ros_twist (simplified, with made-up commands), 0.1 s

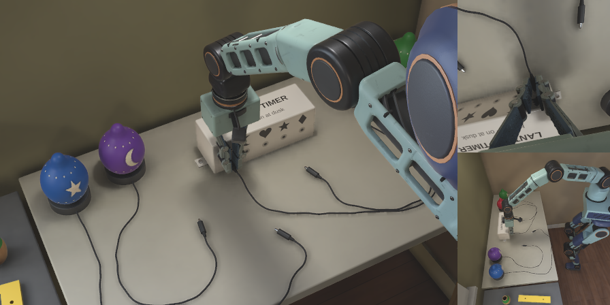R 627 263 49, 4 0 -100, -27 96 -1, 10. Base. Camera -323 402 1133, 66 -9 -74, -18 -98 -3

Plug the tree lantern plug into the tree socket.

twist: {linear: {x: -0.005, y: 0.004, z: 0.000}, angular: {x: 0.05, y: -0.06, z: 0.00}}
gripper: {position: 0.000}
cmd_vel: {linear: {x: 0.000, y: 0.000}, angular: {z: 0.00}}
